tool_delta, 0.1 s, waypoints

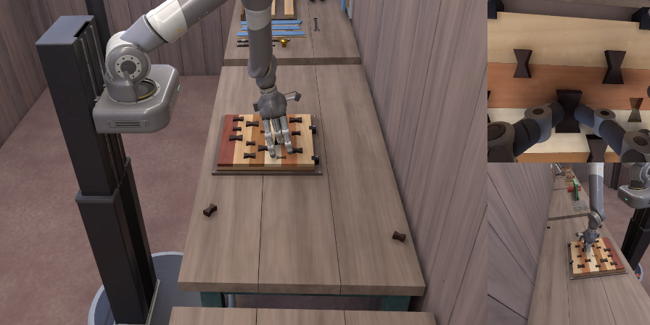R 88 1019 1504, 22 97 -8, -7 -7 -100, 10, tips 0 -18 175, 30 95 176, 0 16 177, -30 95 177. Base. Camera 1077, -3 60 80, 100 4 0

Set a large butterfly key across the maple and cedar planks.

R500500501500500499490t500504499i500500499m500494498r500500500 B500500500
